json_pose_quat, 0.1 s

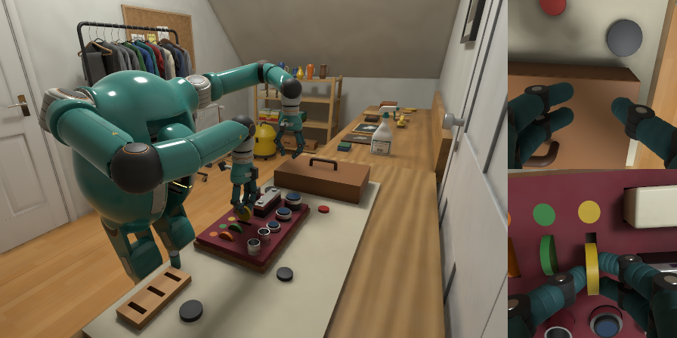R 385 -2 98, 0 0 -100, 1 100 0, 4, tips 0 -11 145, 12 10 147, -12 10 147. L 383 328 166, 0 0 -100, -100 -1 0, 30, tips 0 24 145, 12 -23 147, -12 -23 147. Base. Camera 775 -608 508, -47 80 -37, 87 50 -2
{"right": {"position": [0.385, -0.002, 0.098], "rotation": [0.001, -0.003, -1.000, 0.001], "gripper": 0.004, "thumb": [0.000, -0.011, 0.145], "index": [0.012, 0.010, 0.147], "middle": [-0.012, 0.010, 0.147]}, "left": {"position": [0.383, 0.328, 0.166], "rotation": [0.000, 0.710, -0.704, -0.001], "gripper": 0.030, "thumb": [0.000, 0.024, 0.145], "index": [0.012, -0.023, 0.147], "middle": [-0.012, -0.023, 0.147]}, "base": [0.000, 0.000, 0.000]}

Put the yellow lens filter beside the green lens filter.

{"right": {"position": [0.385, -0.002, 0.097], "rotation": [0.001, -0.003, -1.000, -0.004], "gripper": 0.000, "thumb": [0.000, -0.001, 0.141], "index": [0.012, 0.002, 0.144], "middle": [-0.012, 0.002, 0.144]}, "left": {"position": [0.382, 0.328, 0.166], "gripper": 0.031}}
